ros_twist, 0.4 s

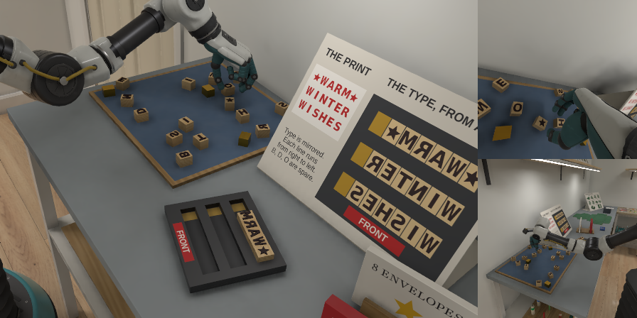R 595 -496 79, 0 0 -100, 55 -83 0, 33, tips 15 23 124, 24 71 125, 7 71 125, -10 40 66, -22 39 60. Base. Camera -294 -995 635, 71 37 -60, 50 -86 6

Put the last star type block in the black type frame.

twist: {linear: {x: 0.021, y: 0.018, z: -0.081}, angular: {x: 0.00, y: 0.00, z: -0.02}}
gripper: {position: 0.024}
thumb: {thumb_x: 0.000, thumb_y: 0.022, thumb_z: -0.002}
index: {index_x: -0.003, index_y: -0.008, index_z: 0.000}
middle: {middle_x: -0.003, middle_y: -0.011, middle_z: -0.003}
ring: {ring_x: 0.000, ring_y: 0.002, ring_z: -0.004}
little: {little_x: 0.002, little_y: 0.000, little_z: -0.005}
cmd_vel: {linear: {x: 0.000, y: 0.000}, angular: {z: 0.000}}
